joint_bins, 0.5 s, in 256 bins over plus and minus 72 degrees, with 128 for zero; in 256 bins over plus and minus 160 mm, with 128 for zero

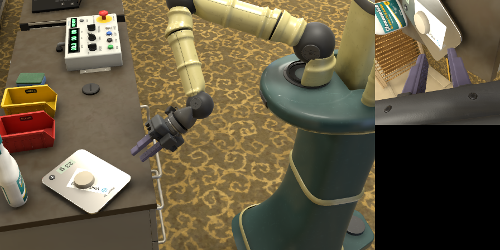R joints 31 74 54 131 19 -70 -148, 578 99 99, 80 10 -60, -59 -8 -80, 30. Torso joints 794. Camera 604 983 975, -14 -74 -66, -98 19 0

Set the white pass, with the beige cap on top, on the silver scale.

128 126 128 129 130 129 128 70 128
